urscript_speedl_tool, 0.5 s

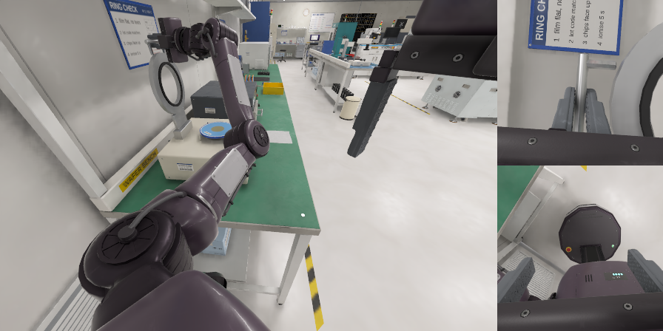R 156 94 113, 0 100 0, 64 0 -77, 110. L -317 22 706, -89 1 46, 1 100 -1, 12. Camera 488, 0 61 79, 100 0 0

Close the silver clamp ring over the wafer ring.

speedl(in_tool([0.000, -0.001, 0.000, 0.00, 0.00, 0.00]), a=5) # right
rq_move(0) # right
speedl(in_tool([0.010, -0.001, -0.022, -0.01, 0.00, 0.00]), a=5) # left
rq_move(255) # left
